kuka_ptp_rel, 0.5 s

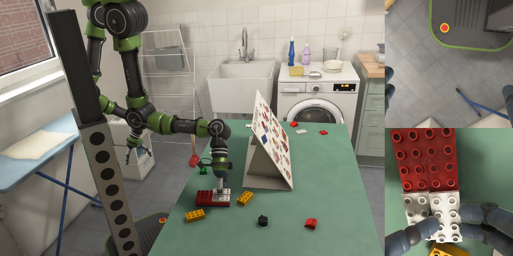R joints 52 -9 100 -42 -80 -102, 230 -538 914, -3 -4 -100, 59 80 -5, 20, tips 0 -18 129, 12 18 131, -12 18 131. L joints 0 -29 79 0 -87 0, 104 219 721, 4 0 -100, -100 0 -4, 126, tips 0 75 145, 12 -74 147, -12 -74 147. Torso joints 802. Base. Camera -204 -1295 1627, 37 82 -44, 88 -46 -11

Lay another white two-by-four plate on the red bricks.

R: PTP_REL {A1 -0.18, A2 0.03, A3 0.49, A4 0.03, A5 -0.50, A6 -0.21}
R: GRIP(21.7)
R: SET_thumb({thumb_x 0.0, thumb_y -5.5, thumb_z 1.7})
R: SET_index({index_x 0.0, index_y 4.9, index_z 1.1})
R: SET_middle({middle_x 0.0, middle_y 5.0, middle_z 1.3})
